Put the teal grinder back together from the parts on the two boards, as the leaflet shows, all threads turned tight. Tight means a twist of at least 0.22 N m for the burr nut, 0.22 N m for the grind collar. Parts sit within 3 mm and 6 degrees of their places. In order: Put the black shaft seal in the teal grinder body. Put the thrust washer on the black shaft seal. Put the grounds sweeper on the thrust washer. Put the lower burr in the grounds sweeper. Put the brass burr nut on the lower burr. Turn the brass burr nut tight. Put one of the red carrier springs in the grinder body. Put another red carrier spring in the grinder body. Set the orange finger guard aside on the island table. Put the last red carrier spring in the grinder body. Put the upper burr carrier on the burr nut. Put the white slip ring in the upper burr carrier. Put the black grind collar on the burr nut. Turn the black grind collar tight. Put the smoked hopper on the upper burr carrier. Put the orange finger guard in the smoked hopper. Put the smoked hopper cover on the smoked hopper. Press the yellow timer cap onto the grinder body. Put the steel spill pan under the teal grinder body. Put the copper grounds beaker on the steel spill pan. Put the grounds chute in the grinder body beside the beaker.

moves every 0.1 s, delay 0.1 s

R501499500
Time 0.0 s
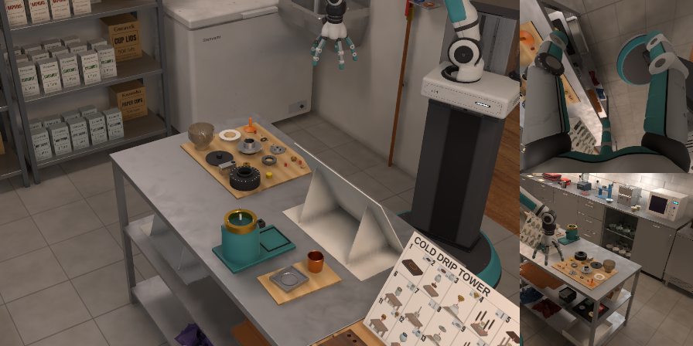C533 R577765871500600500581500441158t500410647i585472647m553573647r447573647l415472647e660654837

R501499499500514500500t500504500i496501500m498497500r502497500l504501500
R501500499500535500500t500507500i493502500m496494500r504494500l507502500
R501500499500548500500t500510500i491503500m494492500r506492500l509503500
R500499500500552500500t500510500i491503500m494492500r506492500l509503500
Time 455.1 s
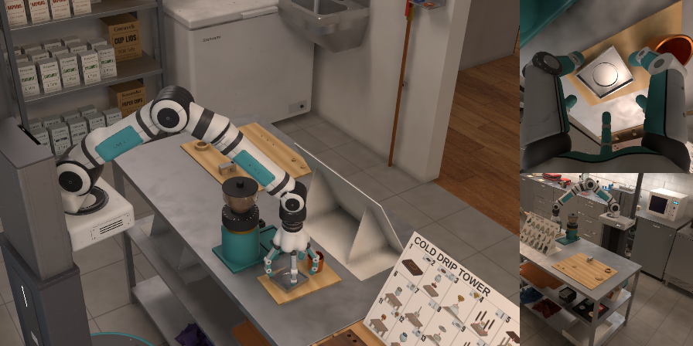C533 R527827624500600500564500424109t500437647i559481647m537550647r463551647l441480647e447703635

R499516500
R499512500i502499500
R498508500
R498503500l499500500
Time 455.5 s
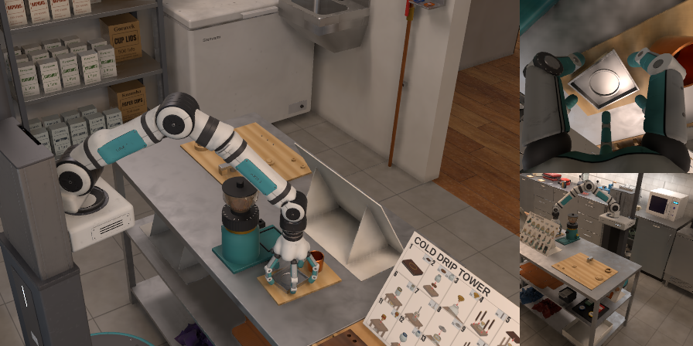C533 R528835624500600500565500424107t500439647i558481647m536550647r464549647l442481647e450707634

hold
R499499500
Rt500503500i497501500m499497500r502497500l503501500
Rt500506500i494502500m497495500r504495500l507502500
Rt500509500i491503500m495492500r506492500l510503500
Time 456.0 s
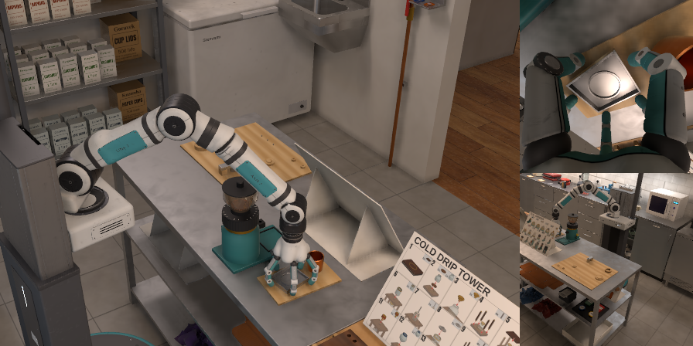C533 R528836624500600500565500424105t500440647i558481647m535549647r464549647l443481647e450707634

Rt500511500i490504500m493491500r507491500l511504500
Rt500502499i496501499m498497499r503497499l503501499
Rt500503499i493502499m496495499r504495499l507502499
Rt500506498i487504498m494492498r506491498l512504498
Rm494491498
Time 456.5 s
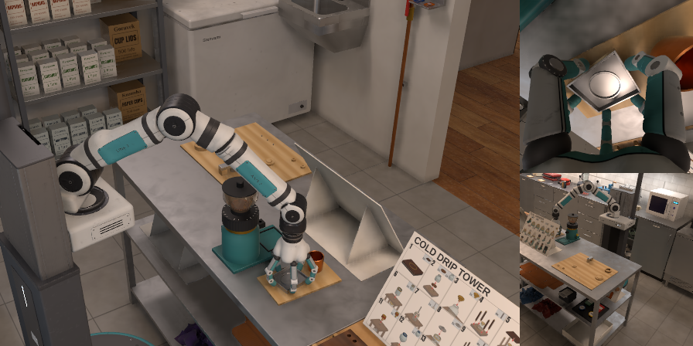C533 R528836624500600500565500424087t500448646i552483647m530542646r470541646l449484647e450707634

Rl512504498
Rm497493499
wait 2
R499493500
R499485500
R499475500500502500500
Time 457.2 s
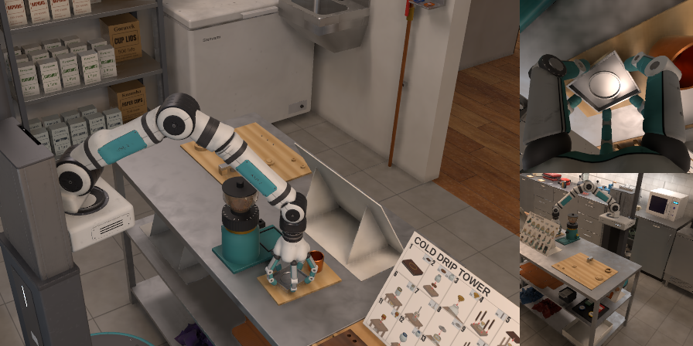C533 R528834624500600500565500424084t500449646i551484647m529541646r472541646l450484647e450707634

R499465500500504500500
R499452500500507500500
R499441500500510500500
R499434499500513500500i488503498m498492499r503492499l512503498
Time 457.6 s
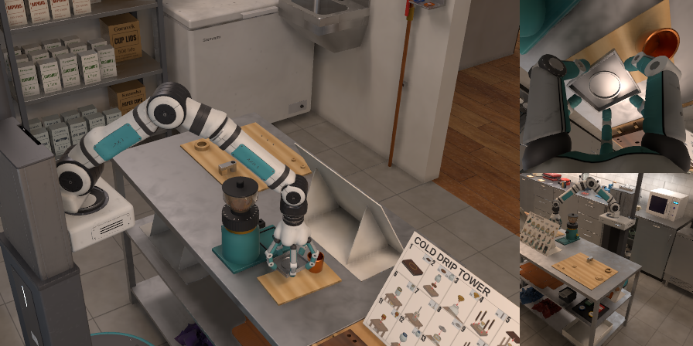C533 R528817624500600500559500419084t500449646i551484647m529541646r472541646l450484647e445699635

R499431499501515500500
R499430503501518500500
R500431508500520500500
R501434518500521501500
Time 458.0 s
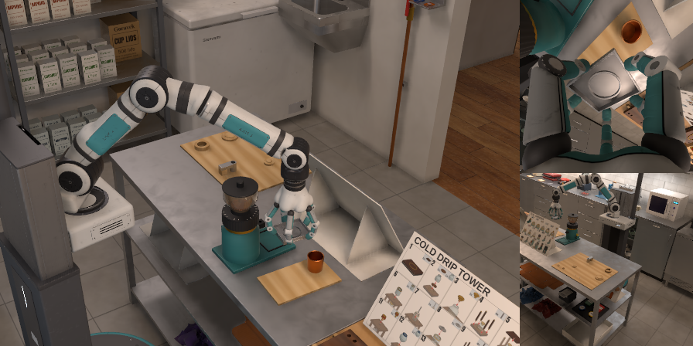C533 R528787625501600500537500407084t500449646i551483647m529540646r472540646l450484647e434688636

R502440529500522501500
R502454542500523500500
R501468552500523500500
R501483561500524500500
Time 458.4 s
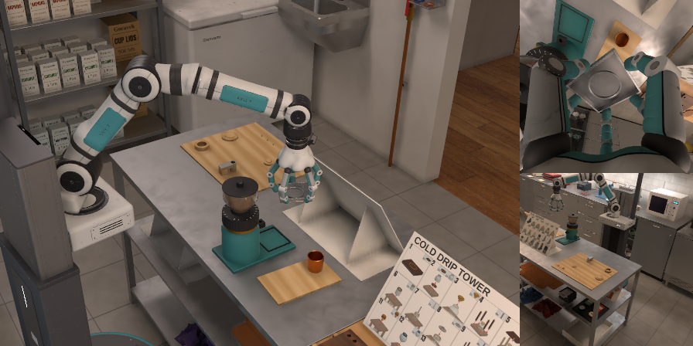C533 R529765639500600500504500400084t500449646i551483647m529540646r472540646l450484647e429684641

R501495565500524500500r502492499l512503498
R499509562501523500500
R496521554501522500500
R492530541501520500500
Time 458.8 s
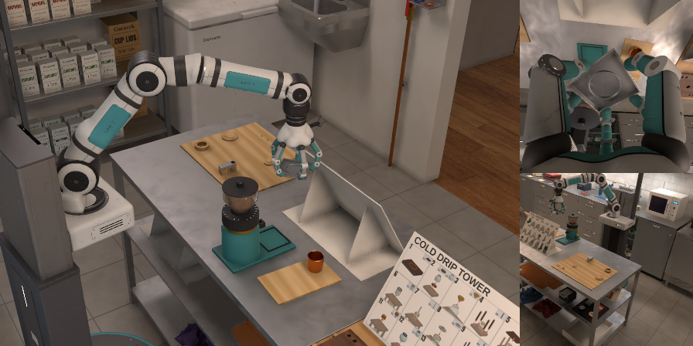C533 R529765667500600500469500405084t500448646i551483647m529540646r471540646l450484647e429684651

R487537530501519500500
R478546518500519500500
R472553509500520500500
R476559500501520499500
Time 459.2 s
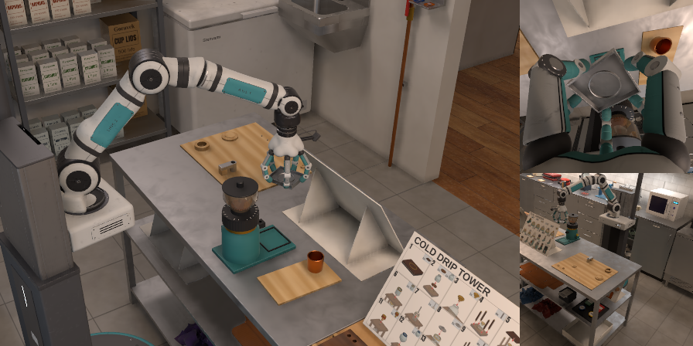C533 R522784678500600499442499419084t500448646i551483647m529540646r471540646l450483647e430685656

R485563496501518499500
R498562494500516500500
R509557494500513500500
R514546497500509500500i487503498m499492499
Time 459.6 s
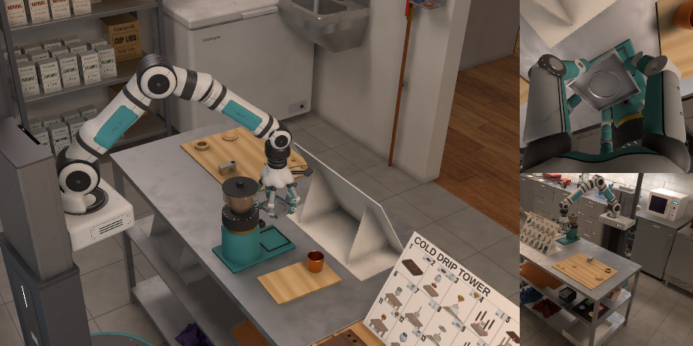C533 R518811677500600500422500437084t500448646i551483647m529540646r471540646l450483647e434690657

R513534501500506500500
R504522500500504499500
R494514496500503499500
R487510491
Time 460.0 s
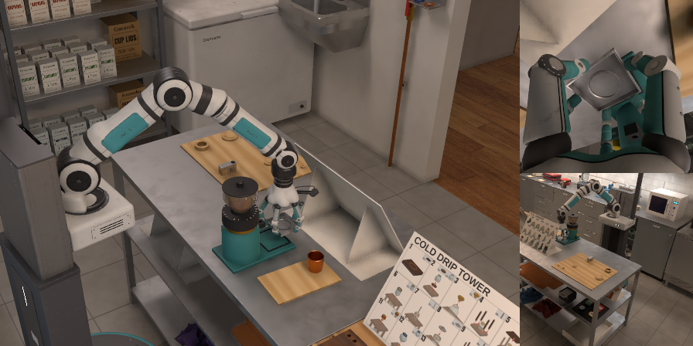C533 R522825677499600500417499444084t500448646i551483647m529540646r471540646l450483647e444700659

R484510489
R485509491m499493499r501492499l512503498
R490506495
R495503497
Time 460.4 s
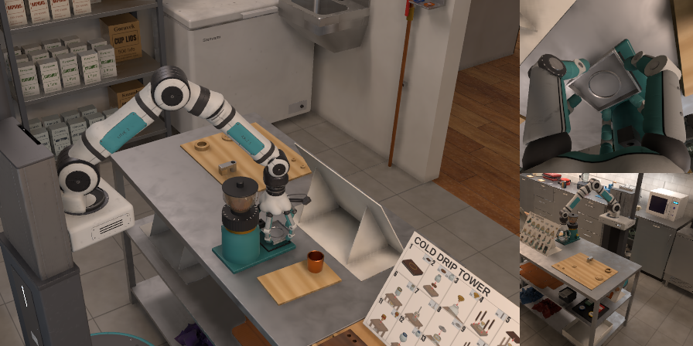C533 R516830673500600500417500445084t500448646i551483647m529540646r471540646l450483647e443698658

R498500499
hold
hold
R497499498499501500500
R495500497
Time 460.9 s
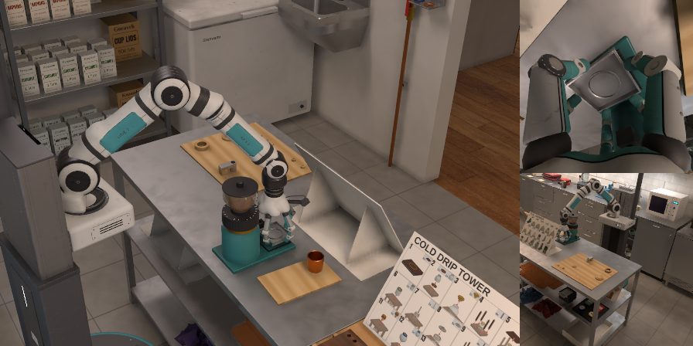C533 R515831673500600500417500445084t500448646i551483647m529540646r471540646l450483647e443698658

R494500496498500500500
R494500496497500501500
R495500497
R497501498498500500500
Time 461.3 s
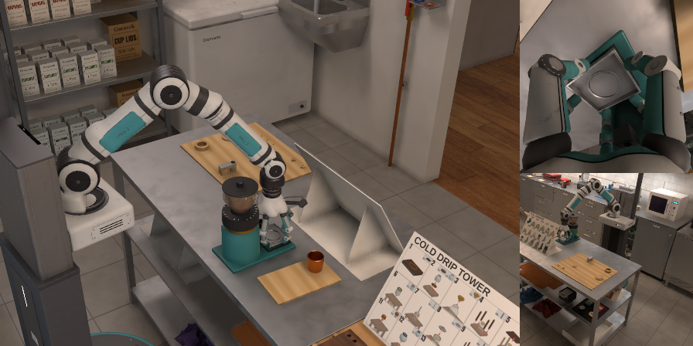C533 R513831671499600497416498445084t500448646i551483647m529540646r471540646l450483647e442697658

R498502498
R498502500500500500500
R499501501501500500500
R500500502
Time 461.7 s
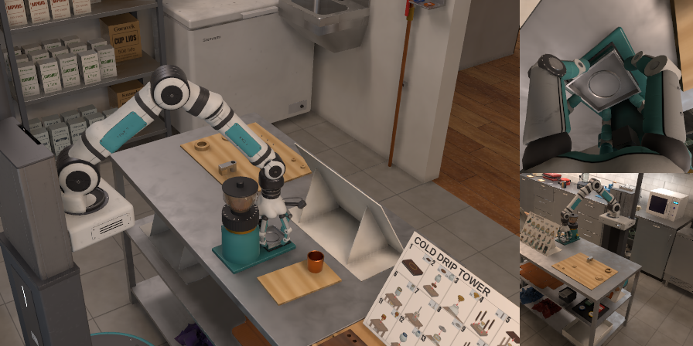C533 R513832671499600495416496445084t500448646i551483647m529540646r471540646l450483647e442698658

R500501501503500499500l513502498
R499502499504500499500
R499501498503500499500
R499501499
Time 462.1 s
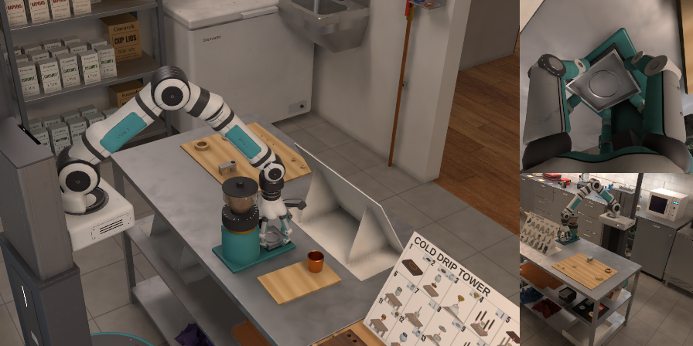C533 R513833671499600499417499445084t500448646i551483647m529540646r471540646l450483647e443698657

R498500499501501499500
hold
hold
R499500499500500500500t500505499i490503498m499495499r501494499l509502498
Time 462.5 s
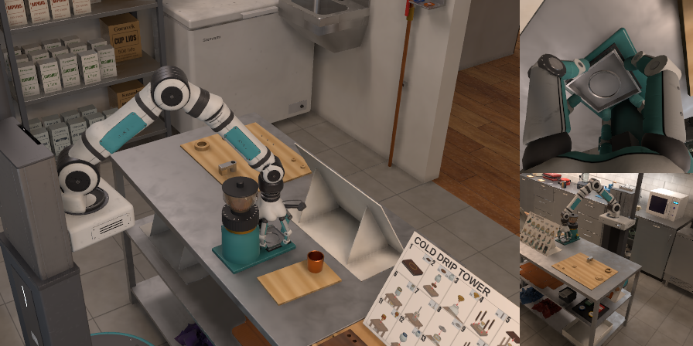C533 R513834671500600500416500445084t500448646i551483647m529540646r471540646l450483647e443698657

Rt500502500i497501500m500498500r500498500l503501500
Rt500499500i501500500m501500500r500501500l499500500
Rm501501500
Rr499501500
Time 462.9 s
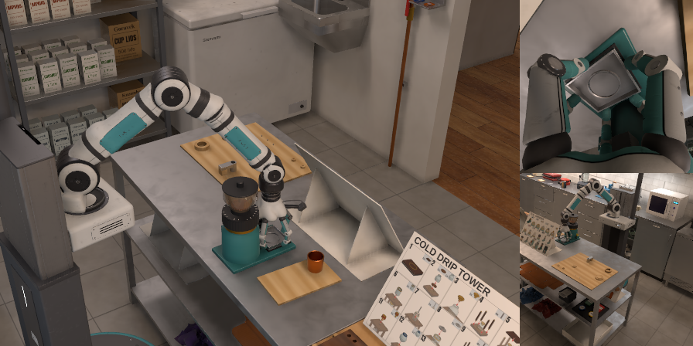C533 R513834671500600500416499445086t500446646i552482647m529540646r471540646l449482647e443698657

Rt500499500i501500500m501501500r499501500l499500500
Rt500498500i502499500m502502500r498502500l498499500
Rr498502500
R499498500t500499500m501503500r498502500
R500493500i499500500m501502500l501500500
R501489501t500502500i498501500m498500500r501499500l501501500
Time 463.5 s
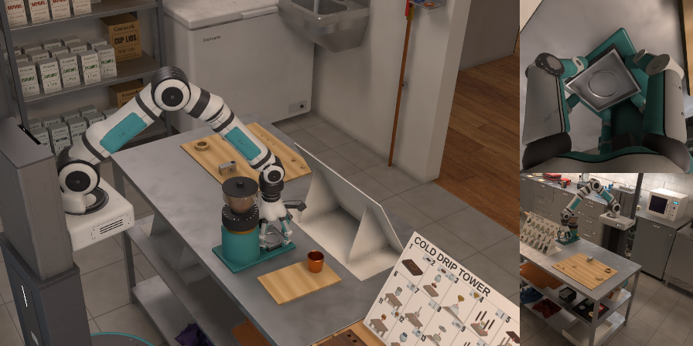C533 R513834671500600500416499445091t500444646i554482647m532542646r469542646l447482647e443698657

R504486504t500505500i495502500m497497500r503497500l505503500
R508484507t500508500i492503500l508503500
R512476509t500510500i490504500m497496500r503496500l510504500
R515466509t500504500i495502500m497496500r503496500l505502500
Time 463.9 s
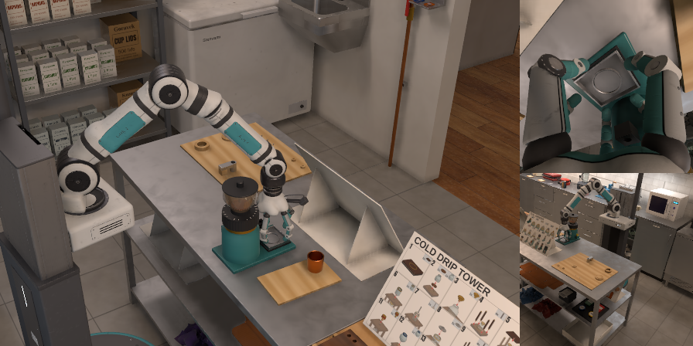C533 R515828673500600500416500445085t500449646i550483647m530541646r471541646l451484647e441697657

R518461499t500504500i495502500m497496500l505502500
R521461484t500501500m499499500r501499500l502501499
R523468464t500505499i493502498m497495499r503495499l507502498
R524478450t500499500i499500500m500499500r500500501l501500500
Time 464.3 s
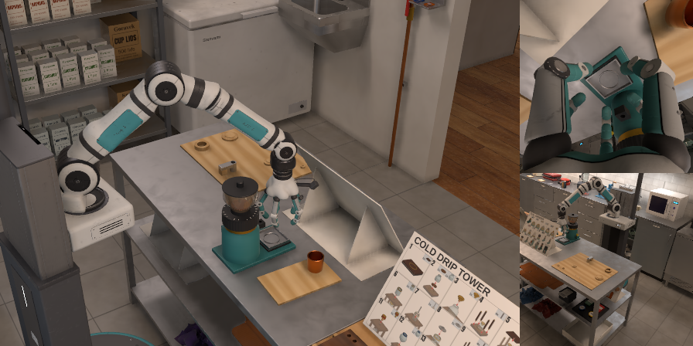C533 R523813672500600500416500445075t500455646i543486647m527537646r473537646l457486647e439694656

R522490444t500503499i495502499m497496499r503496499l504501499
R521501445t500499501i502500501m500501501r500500501l498499501
R525510455
R531516467
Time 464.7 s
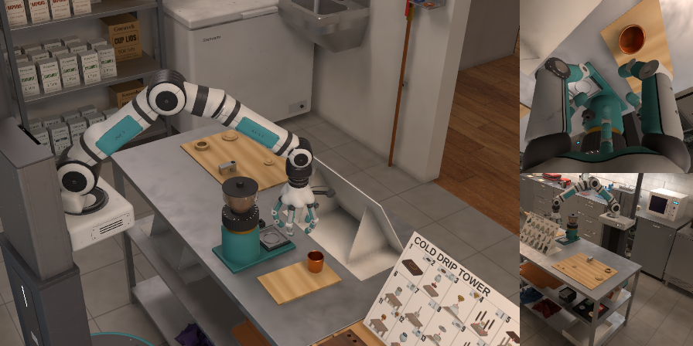C533 R533808649500600500416500445069t500457646i540487646m525534646r475534646l460487646e443697646

R530519480
R524520490
R513516496
R504511499
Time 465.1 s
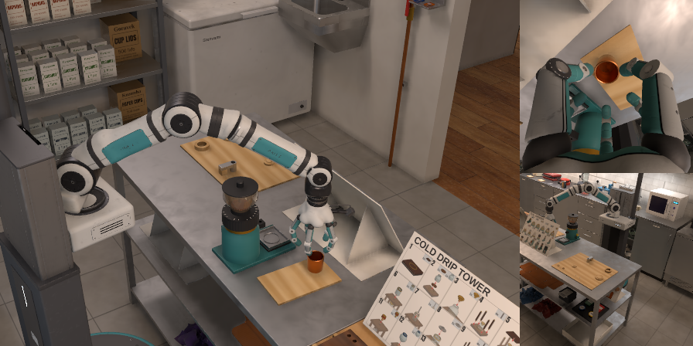C533 R546816639499600500416500445072t500456647i542487647m526536647r474535647l459486646e453711641

hold
R499500501
hold
hold
